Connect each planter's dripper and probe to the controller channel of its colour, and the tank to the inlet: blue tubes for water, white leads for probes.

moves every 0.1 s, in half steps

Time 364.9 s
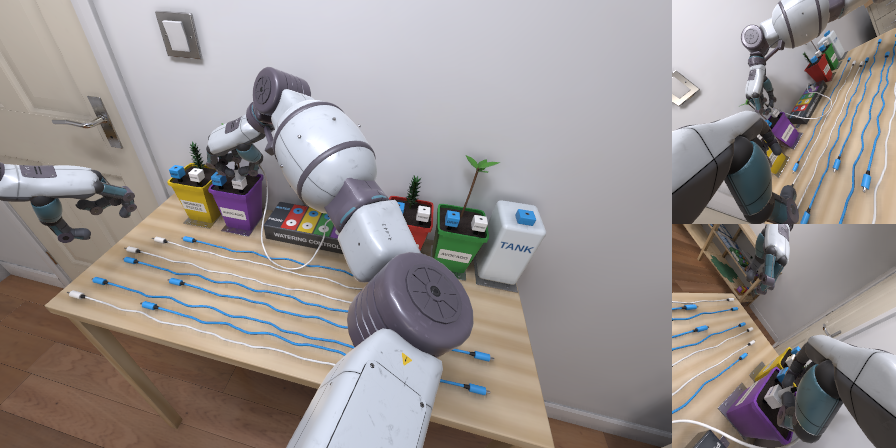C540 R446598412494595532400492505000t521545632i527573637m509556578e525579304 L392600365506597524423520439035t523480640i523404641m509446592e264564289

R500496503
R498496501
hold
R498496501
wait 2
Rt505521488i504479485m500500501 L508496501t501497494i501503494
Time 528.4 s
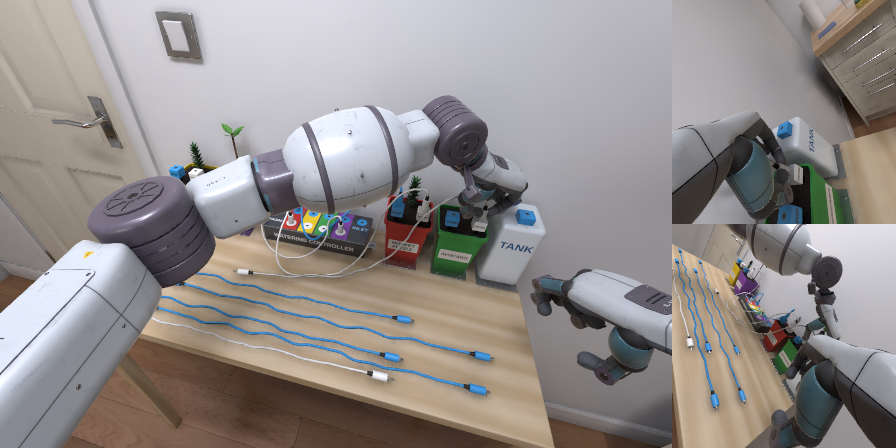C540 R588599310506597523463481591035t523519640i523597641m509554593e652573178 L582598377509596525402514483000t523457633i527430637m509444578e445567326

R475494514498500507500t501506493i501495494 Lt504480489i504518487m500500502
R460492521497502510500t501509494i502492494 Lt502493495i501505494m500501508
R451490525496502511500t501510496i502490496 L500496497t501504500i499493498m500500510
R447490526495502514500t500509499i501490499 L496470482t501507500i499490499m500499510
R447488526495502514500i500495500 L490440465t501508501i499490500m500499510
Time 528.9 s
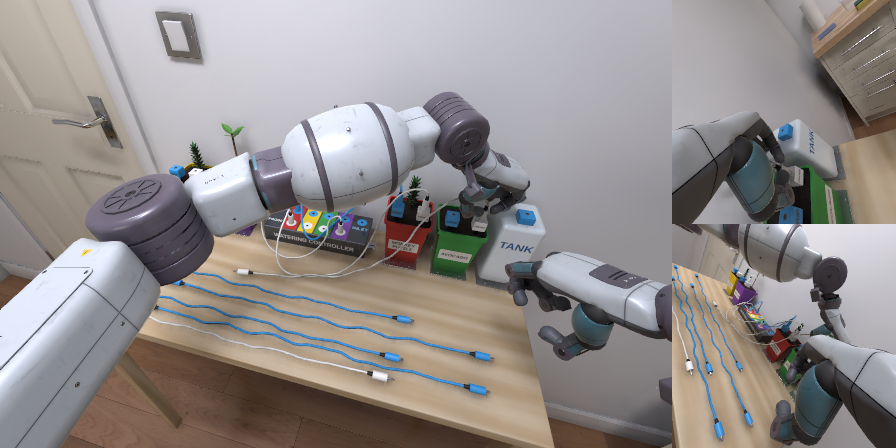C540 R576597316497598520466480592017t524532633i525584635m509554593e652576189 L581595375509596525402514483007t524461633i526422635m509444589e445567326

R448488525497502512500i500496500 L480418439t500505501i499494501m499500509
R448486525497502512500t501500500 L467416425499496498500t500501500i500499500m500501504e453450501
R448488528495502514500t501500500 L432440439496486498500m500501500e423458502
R448488528495500514500t500498500i500499500e489504554 L396472467494476499500i500502500m500501498e398476503
R445490527497500512500t500503498i501495498m500500498e489502554 L372506496492470499500i500501500e382498495
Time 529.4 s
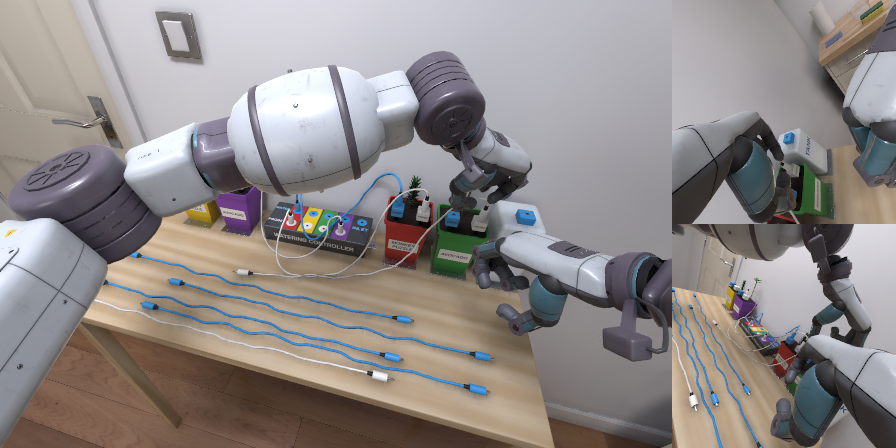C540 R563594322486598517469480593014t524533633i526581635m509554593e650578203 L565580362508597524405515472010t524464633i526420635m508446594e429557326

R447490529497502512500t500500499i500500501m499500500 L368520509489468499500m500500499e383506493
R448492528495502514500t500502500i500501500 L367530515489466499500e383510487
R450490527495502514500t500500501 L367530515490466500500
R448488525495502514500i500501500 L367530515490466500500
R447488526497502512500 L367528515490466500500e392514472
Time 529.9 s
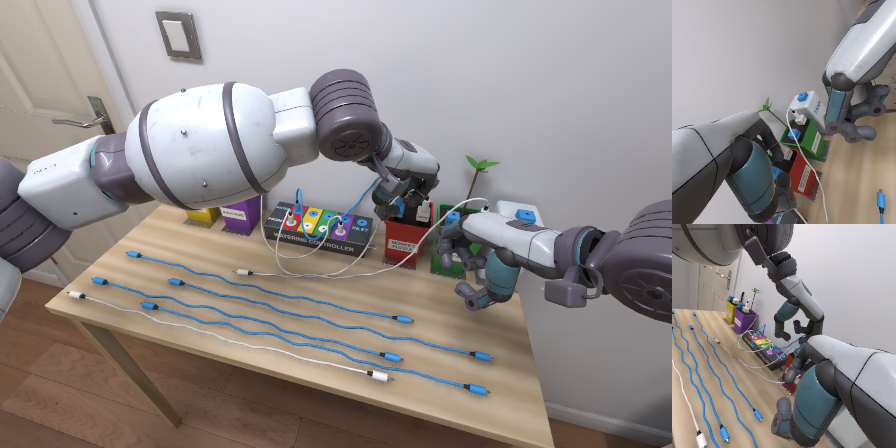C540 R549591329475596513473480594013t524535633i526581635m508554592e646580217 L532587365504598518418513444010t524464633i526420635m509446593e400560322

R448490528497502512500 L367528518492464499500e396508467
R448490528497502512500 L368528516492464499500
R448488525495502514500 L369528514490466500500
R448490525495502514500 L369530514490466500500e408514457
R450490527495500514500 L368528516490466500500e410510453
